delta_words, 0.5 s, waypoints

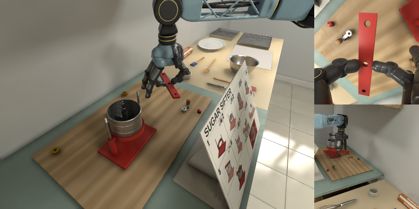R 49 355 554, 7 100 5, -96 9 -28, 21, tips 0 -24 158, 30 95 176, 0 20 160, -30 98 175. Camera 510, 1 64 77, 100 -1 0

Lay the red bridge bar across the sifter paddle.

R left 73 up 55 near 104 cw 30 tipright 3 close 15t500511494i500500500m500484491r500498501
